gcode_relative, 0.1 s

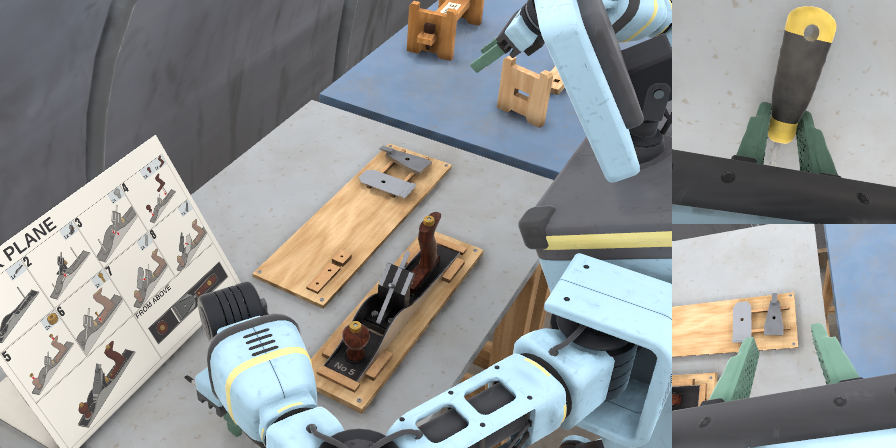R 479 -359 267, 66 8 -75, 12 -99 0, 52. L 467 418 51, -1 0 -100, 16 99 0, 26. Base. Camera -51 990 1025, 42 -65 -63, -84 -54 0

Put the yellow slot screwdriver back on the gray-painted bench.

T2 G91 G1 X0.6 Y0.1 Z-7.3 A0.0 B0.0 C0.0 S0.3
